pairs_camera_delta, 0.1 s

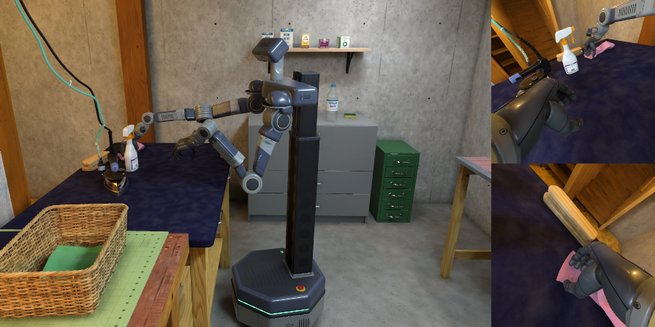R -640 -40 2128, -1 95 32, -98 5 -17, 33, tips 15 22 124, 21 70 125, 4 71 125, -13 71 122, -27 73 109. L -276 -34 1801, -5 71 71, 96 22 -15, 40, tips 15 -19 124, 21 -75 125, 4 -75 125, -13 -75 122, -27 -77 110. Base. Camera 1511, 0 -95 -32

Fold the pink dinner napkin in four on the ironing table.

R: position x=+1 y=+3 z=+1 rotation rx=+0.1 ry=+0.1 rz=-0.3 grip=+1 thumb thumb_x=+0 thumb_y=+1 thumb_z=+1 index index_x=+0 index_y=+1 index_z=+0 middle middle_x=+0 middle_y=+0 middle_z=+0 ring ring_x=+0 ring_y=+0 ring_z=+0 little little_x=+0 little_y=+0 little_z=+0 | L: position x=+0 y=+0 z=+1 rotation rx=+0.0 ry=+0.0 rz=+0.0 grip=+1 thumb thumb_x=+0 thumb_y=+0 thumb_z=+0 index index_x=+0 index_y=+0 index_z=+0 middle middle_x=+0 middle_y=+0 middle_z=+0 ring ring_x=+0 ring_y=+0 ring_z=+0 little little_x=+0 little_y=+0 little_z=+0 | base forward=+0 left=+0 turn_left=+0.0
